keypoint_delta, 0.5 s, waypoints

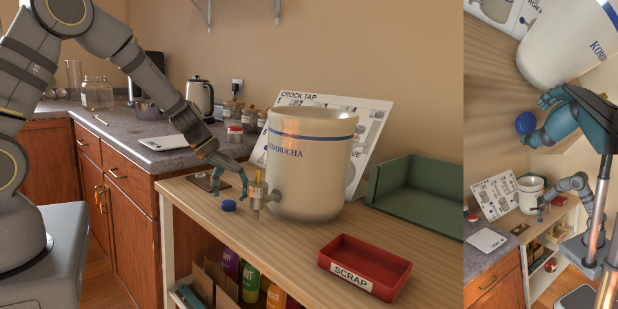R 4 303 677, 1 100 0, 98 -1 -19, 51, tips 13 7 105, 20 72 106, 5 70 105. Base. Camera 1203, 1 28 96, 100 -3 0

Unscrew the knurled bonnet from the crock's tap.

R522386473508499513489499482t500502500i500499500m500500500 B500500500
